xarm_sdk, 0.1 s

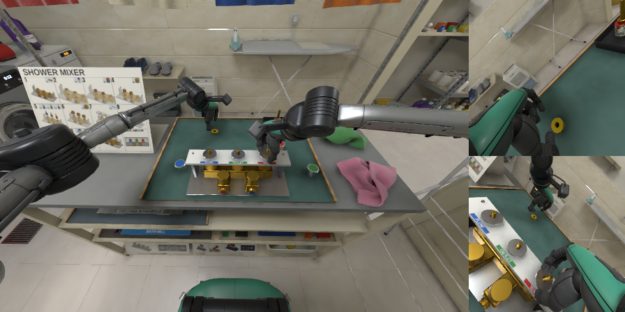R 473 -90 114, 0 0 -100, 95 30 0, 35, tips 15 20 124, 24 70 125, 7 70 125, -10 43 56, -22 42 51. L 699 96 47, 0 0 -100, -98 19 0, 24, tips 16 -20 107, 16 -74 107, 6 -43 75, -10 -40 66, -21 -39 60. Base. Head 1 39. Camera 151 1 449, 68 1 -74, 1 -100 0
right.set_servo_cartesian([472.6, -90.3, 113.9, -180.0, 0.0, 107.3])
right.set_gripper_position(308)
right.move_thumb(15.3, 20.0, 124.3)
right.move_index(23.6, 69.6, 125.4)
right.move_middle(6.5, 70.0, 125.3)
right.move_ring(-10.5, 42.9, 55.6)
right.move_little(-22.0, 41.5, 51.3)
left.set_servo_cartesian([699.2, 96.5, 46.8, 179.9, 0.1, -101.2])
left.set_gripper_position(213)
left.move_thumb(15.9, -19.7, 106.8)
left.move_index(16.5, -74.2, 107.4)
left.move_middle(5.9, -43.4, 74.7)
left.move_ring(-9.8, -40.3, 66.3)
left.move_little(-21.4, -38.7, 59.9)
base.move(0.0, 0.0, 0.0)
head.move(0.6, 38.6)

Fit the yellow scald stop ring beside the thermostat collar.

right.set_servo_cartesian([472.9, -90.3, 111.5, -180.0, -0.1, 107.3])
right.set_gripper_position(325)
right.move_thumb(15.3, 19.0, 124.3)
right.move_index(23.6, 71.6, 125.4)
right.move_middle(6.6, 72.0, 125.3)
right.move_ring(-10.7, 43.2, 55.2)
right.move_little(-21.2, 40.8, 52.0)
left.set_servo_cartesian([699.4, 96.6, 47.3, 179.9, 0.1, -101.2])
left.set_gripper_position(209)
left.move_thumb(16.5, -19.6, 106.8)
left.move_index(16.4, -74.0, 107.5)
left.move_middle(5.9, -43.4, 75.0)
left.move_ring(-10.7, -40.3, 65.9)
left.move_little(-21.0, -38.8, 60.2)
base.move(0.0, -0.1, 0.0)
